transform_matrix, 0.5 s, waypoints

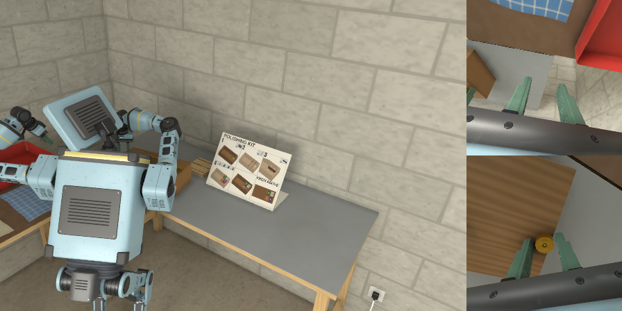R 484 70 134, 1 0 -100, -19 98 0, 35. L 377 431 220, 42 -26 -87, 52 85 0, 39. Base. Camera -1288 -626 1137, 88 4 -48, 8 -100 6
right matrix: -0.981 -0.193 0.008 0.484 -0.193 0.981 0.000 0.070 -0.008 -0.001 -1.000 0.134; gripper: 0.035
left matrix: -0.741 0.523 0.422 0.377 0.455 0.852 -0.257 0.431 -0.494 0.002 -0.870 0.220; gripper: 0.039
base: 0.000 0.000 0.000

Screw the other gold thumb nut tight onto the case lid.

right matrix: -0.331 -0.944 0.008 0.484 -0.944 0.331 0.002 0.070 -0.005 -0.007 -1.000 0.134
left matrix: -0.741 0.523 0.422 0.377 0.455 0.852 -0.257 0.431 -0.494 0.002 -0.869 0.220
